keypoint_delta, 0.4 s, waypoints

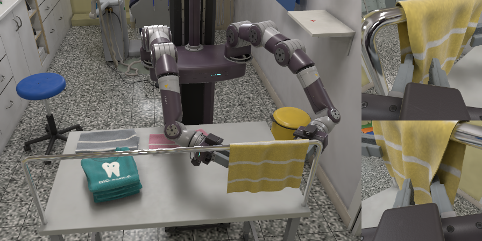R 164 705 795, 85 17 -50, -49 -12 -87, 29. L 346 698 808, -66 15 -74, -73 13 67, 27. Base. Camera 1696, -1 57 82, 100 1 0

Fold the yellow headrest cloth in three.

R498500501491497482511502517 L504499504514497487486502512 B500500500
